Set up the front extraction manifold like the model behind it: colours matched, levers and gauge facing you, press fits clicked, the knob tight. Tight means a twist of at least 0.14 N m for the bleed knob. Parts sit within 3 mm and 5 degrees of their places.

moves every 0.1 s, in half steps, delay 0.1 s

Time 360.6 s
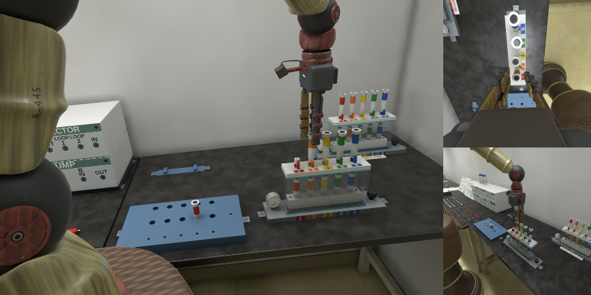C525 R548576420500600502506502400035e483456352

R477438496
R458466493
R436502491
R417526492
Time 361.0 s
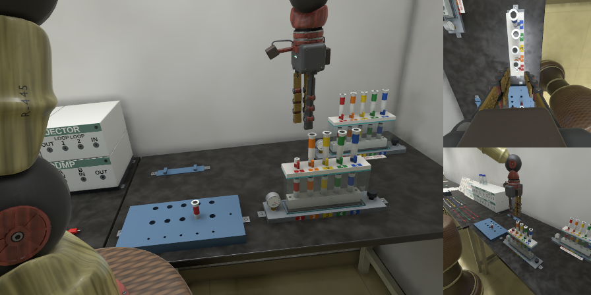C525 R539568419500600502506502400035e476451348

R405540490
R403544488
R403544488
R405544488
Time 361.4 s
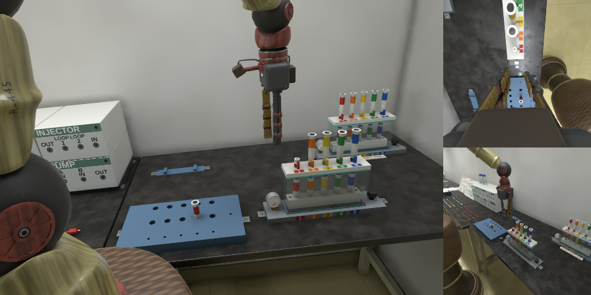C525 R519578417501600501506501400035e467449347

R403546488
R403546488498498502500
R403546488
R403544488500500502500
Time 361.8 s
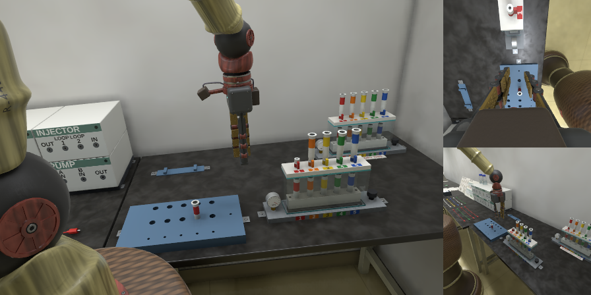C525 R498589415501600500507500400035e460448347

R402544486
R404544486
R409544489
R417546490
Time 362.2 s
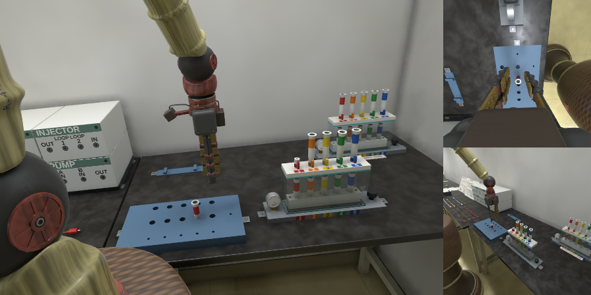C525 R477599413501600500506500400035e453450349

R442548494
R469548495
R489536496
R497522496500500502500
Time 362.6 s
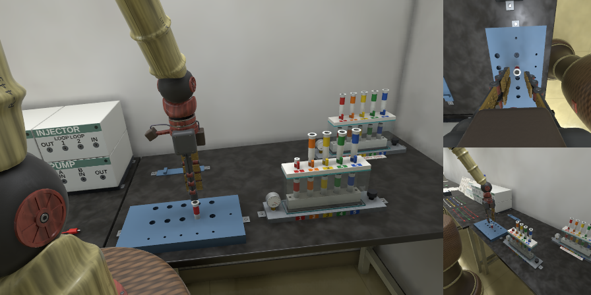C525 R469610412500600500507500400035e452454355

R500508498
hold
hold
hold
hold
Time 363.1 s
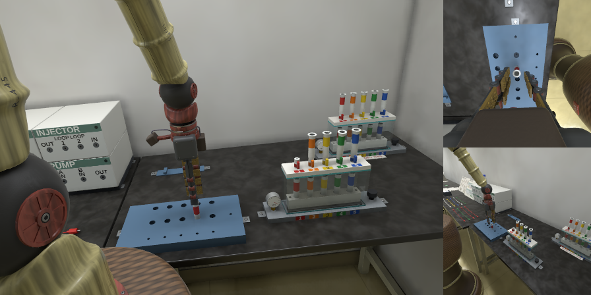C525 R469611412500600500506500400035e452455356

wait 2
R498510498
R498524498
R498536498
R500538498
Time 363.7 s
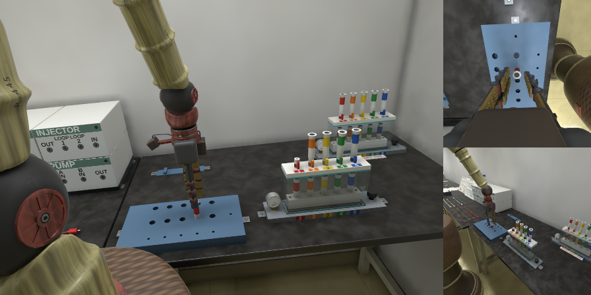C525 R469616412500600500507500400035e453458359

R499532496
R499518496
R497506496
hold
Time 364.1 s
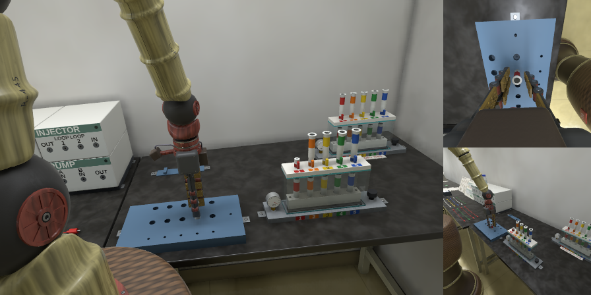C525 R469622412500600500506500400035e454461363

R500496498
R500496498502500500472
hold
hold
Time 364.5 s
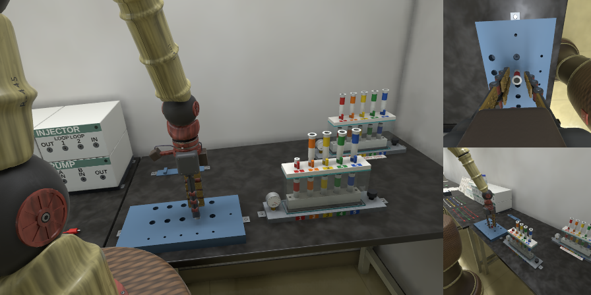C525 R469622412500600501506501400035e454460362

R500498498
hold
hold
hold
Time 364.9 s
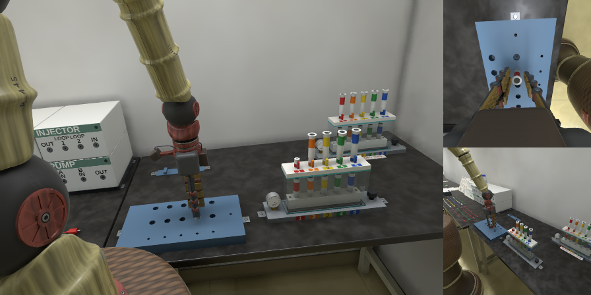C525 R469622412500600501506501400025e454461362

hold
hold
hold
hold
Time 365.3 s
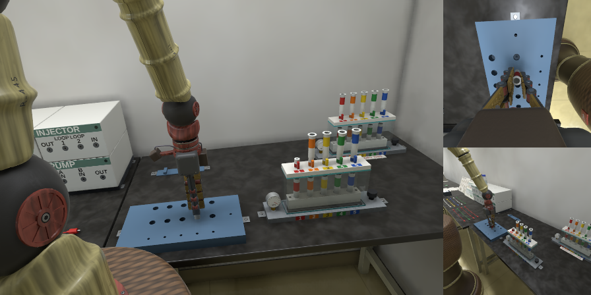C525 R469622412500600501506501400014e454461362

hold
R500480498
R500462498
R506440497
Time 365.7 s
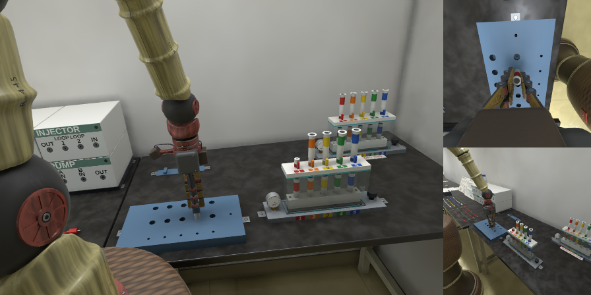C525 R469618412500600501507501400014e454458360

R518428497
R545428502
R570440506
R587444508
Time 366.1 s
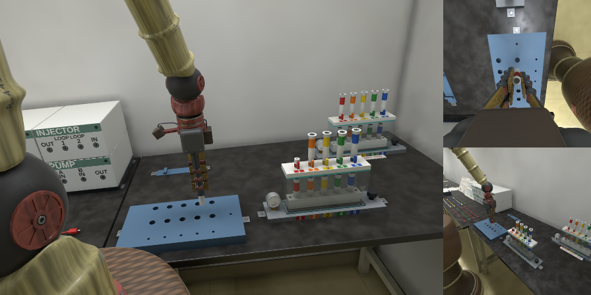C525 R478604413499600502507502400014e455452352

R591444509
R592444507
R592444507
R590444507
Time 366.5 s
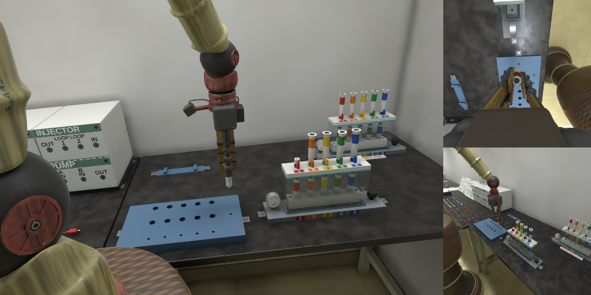C525 R498593415499600501507501400014e462450349

R590442507
R592442507498500498500
R592444507
R588446507
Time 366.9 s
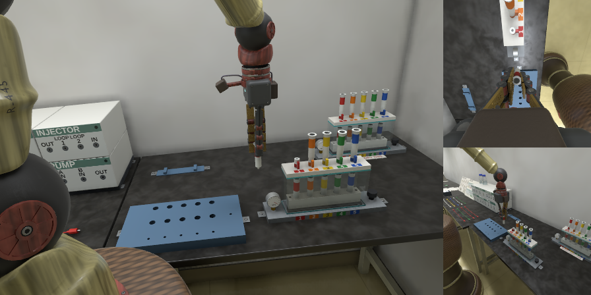C525 R518581417499600500507500400014e469450348

R584448506
R574458504
R561472502
R541498501
